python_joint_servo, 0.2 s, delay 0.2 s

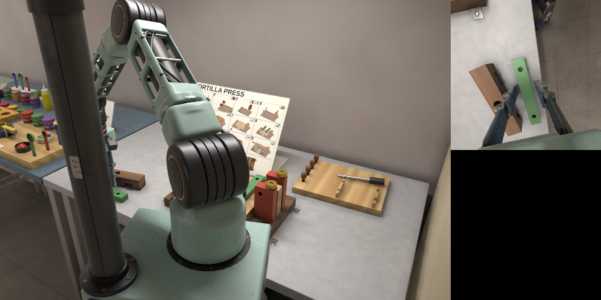R joints -38 54 16 84 -18 45 -14, 406 431 889, 0 0 -100, -97 26 0, 46. Torso joints 432. Base. Camera -458 -131 1500, 87 18 -45, 20 -98 0
arm.servo_j([-0.671, 0.938, 0.279, 1.464, -0.320, 0.787, -0.244])
arm.gripper.move(0.046)
torso.move(0.432)
base.move(0.000, 0.000, 0.000)

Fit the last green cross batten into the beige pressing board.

arm.servo_j([-0.676, 0.963, 0.271, 1.461, -0.326, 0.760, -0.238])
